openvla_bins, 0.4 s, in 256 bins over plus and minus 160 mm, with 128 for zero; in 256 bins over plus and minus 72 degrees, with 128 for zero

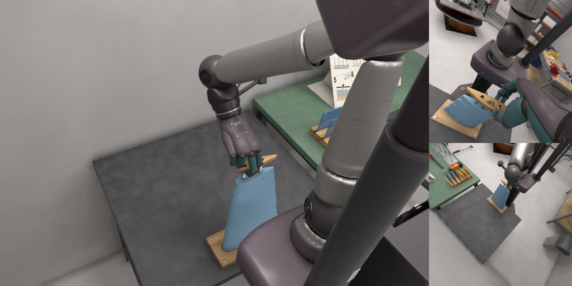R 79 51 873, 5 67 74, 46 64 -61, 20, tips 15 29 124, 24 64 125, 6 64 125, -10 42 56, -22 42 51. Base. Camera 1041, 4 -71 -71

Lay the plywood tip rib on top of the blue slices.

128 133 132 128 128 128 14 128 128 128 128 128 128 128 128 128 128 128 128 128 128 128 128 128 128
